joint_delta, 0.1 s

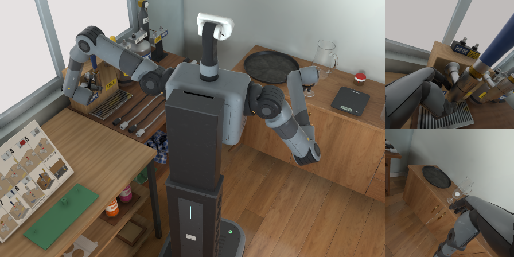R joints -1 37 -1 127 28 -83 22, 512 -324 212, 0 0 -100, 100 0 0, 96, tips 17 -13 122, 29 106 123, 6 107 125, -18 107 121. L joints -16 120 -72 94 -78 -51 -72, 297 657 183, 82 -27 -50, -22 -96 16, 9, tips 16 -27 123, 25 -62 124, 6 -44 70, -13 -40 62. Torso joints 725. Base. Camera -1064 -322 1395, 69 24 -68, 32 -95 -1

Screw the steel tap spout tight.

R500500500499500500500500 L511520485586670508400491t503485496i499515495m500500497r500500497 B500500500
